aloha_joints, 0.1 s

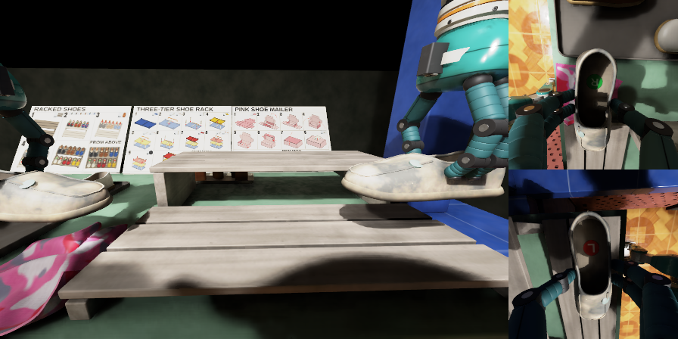R joints 118 86 -84 124 -76 83 61, 422 -239 153, -1 1 -100, -100 -3 1, 47, tips 0 -33 145, 12 32 146, -12 32 146. L joints 80 96 -48 124 -81 88 51, 413 323 131, 1 0 -100, 100 1 1, 48, tips 0 33 145, 12 -32 147, -12 -32 147. Torso joints 390. Base. Head 0 15. Camera 190 0 204, 97 0 -26, 0 -100 0
[1.398, 1.677, -0.846, 2.164, -1.421, 1.528, 0.898, 0.38, 0.000, 0.033, 0.145, 0.012, -0.032, 0.147, -0.012, -0.032, 0.147, 2.062, 1.502, -1.472, 2.162, -1.325, 1.446, 1.061, 0.38, 0.000, -0.033, 0.145, 0.012, 0.032, 0.146, -0.012, 0.032, 0.146, 0.390, 0.000, 0.000, 0.000, -0.001, 0.263]

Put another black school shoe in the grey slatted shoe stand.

[1.427, 1.588, -0.826, 2.183, -1.439, 1.583, 0.621, 0.26, 0.000, 0.008, 0.137, 0.012, -0.011, 0.142, -0.012, -0.012, 0.142, 2.062, 1.503, -1.472, 2.162, -1.324, 1.446, 1.060, 0.26, 0.000, -0.009, 0.138, 0.012, 0.011, 0.141, -0.012, 0.012, 0.141, 0.390, 0.000, 0.000, 0.000, 0.000, 0.263]
